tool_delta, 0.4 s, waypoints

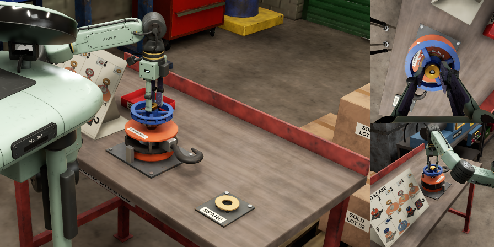R -59 825 1712, 1 100 0, 38 0 93, 36. Base. Camera 1009, 2 46 89, 100 -5 0

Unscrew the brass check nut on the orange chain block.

R469497500500500500500
